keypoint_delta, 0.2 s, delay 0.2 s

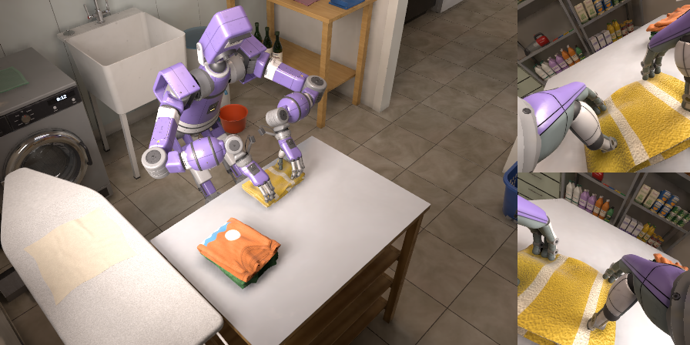R -26 1254 1290, 12 99 10, 66 0 -75, 83, tips 15 -2 125, 21 95 126, 4 95 126, -13 96 122. L 71 1253 1391, -11 99 -11, -66 1 75, 57, tips 15 -10 124, 21 -82 126, 4 -82 125, -12 -79 122. Base. Camera 2102, -2 67 74, 100 3 0

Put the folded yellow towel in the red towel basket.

R500502499505500495493500508t500508501i500495501m500498500r500495500 L501501499480499522515501483t500513500i500487500m500487500r500481499
